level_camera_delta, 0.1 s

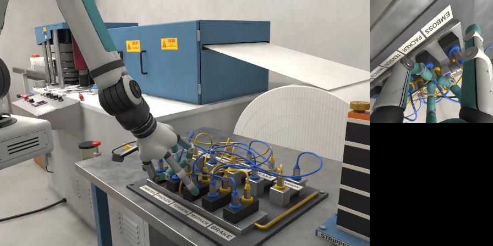R -30 315 730, 43 83 37, 62 -56 54, 17, tips 0 -11 128, 100 -32 140, 12 15 132, -11 14 132, -89 -29 145. Base. Camera 1189, -1 26 97, 100 3 0

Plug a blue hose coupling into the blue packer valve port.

R495504499494500508483t500502499i500500500m494493496r506494496l500500500 B500500500
